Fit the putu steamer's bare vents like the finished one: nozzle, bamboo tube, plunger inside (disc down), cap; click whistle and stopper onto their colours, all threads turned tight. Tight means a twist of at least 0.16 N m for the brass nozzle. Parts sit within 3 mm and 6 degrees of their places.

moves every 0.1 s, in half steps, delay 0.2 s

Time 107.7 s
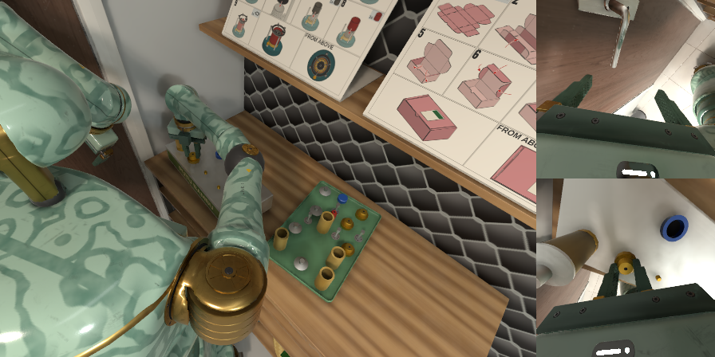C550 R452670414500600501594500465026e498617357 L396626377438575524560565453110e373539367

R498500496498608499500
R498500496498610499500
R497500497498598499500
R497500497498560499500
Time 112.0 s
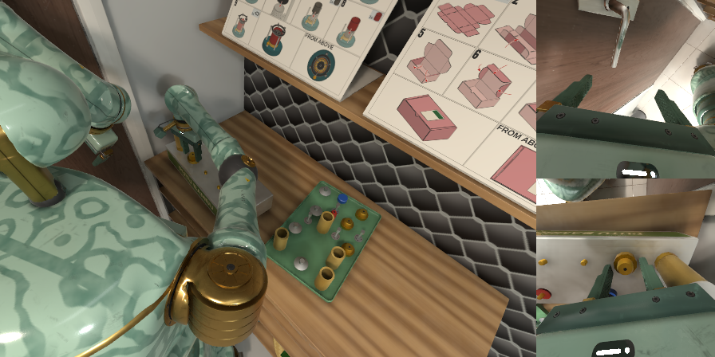C550 R452670414500600500414500552047e494624355 L396626377438575524560565453110e373539367

hold
hold
R498500499500500500460
R498500499500500500460
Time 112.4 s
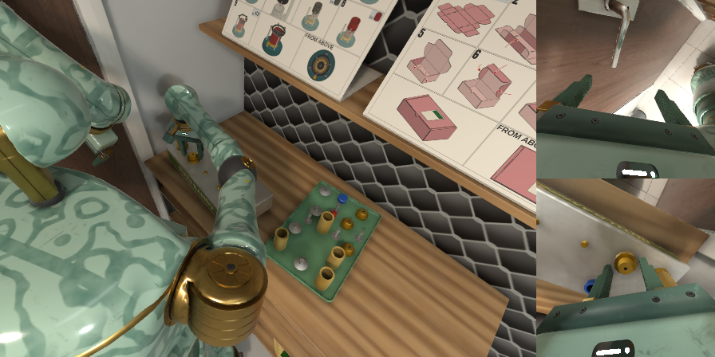C550 R452670414500600500402500519047e493625355 L396626377438575524560565453110e373539367

R498500499500500500468
R498498499
R498498499500502500500
R498498499500534500500
R498500499500578500500
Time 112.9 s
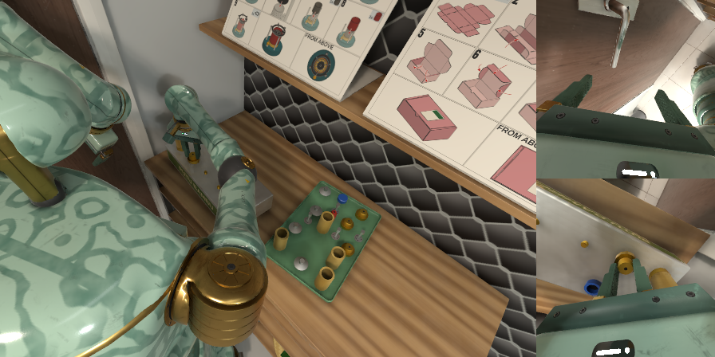C550 R452670414500600500402500519026e493625355 L396626377438575524560565453110e373539367

R498500499500604500500
R498500499500610500500
R498500499501612498500
R498500499501612498500
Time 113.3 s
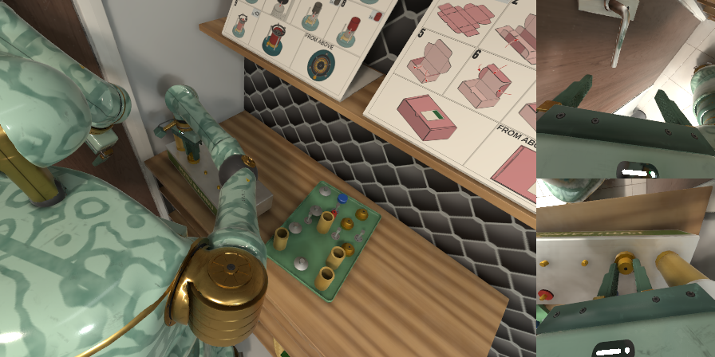C550 R452670414500600500428500570026e494624355 L396626377438575524560565453110e373539367

R498500499500612500500
R498500499500612500500
R498500499500612500500
R498500499501612498500
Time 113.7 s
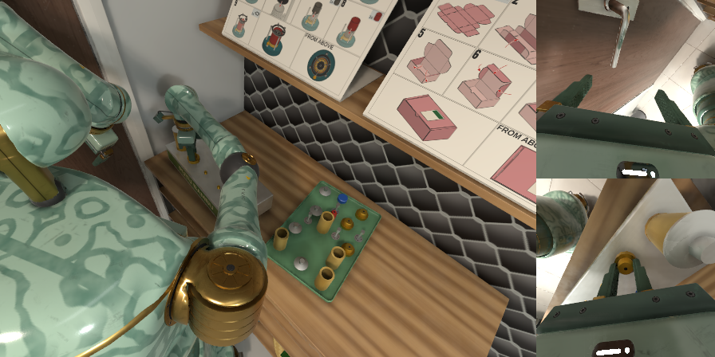C550 R452670414500600500514500599026e495623356 L396626377438575524560565453110e373539367

R500500497501612498500
R500500497501612498500e510486503
R500500497500610500500
R500500497500612500500
